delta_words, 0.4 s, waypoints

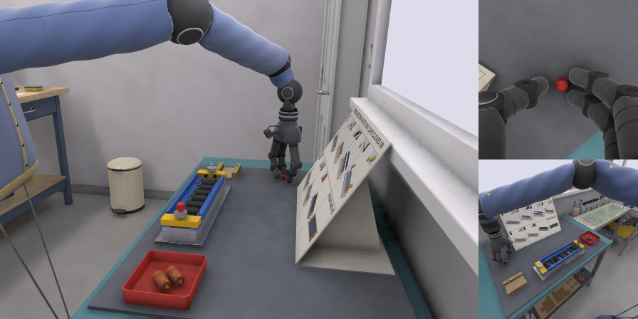R 154 410 1154, 0 100 0, -44 0 90, 24, tips 0 -24 177, 15 23 178, -15 23 178. Base. Camera 442, 0 30 95, 100 -1 0

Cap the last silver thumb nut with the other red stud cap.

R down 2 tipaway 0 close 9t500505500i500495500m500495500 B500500500
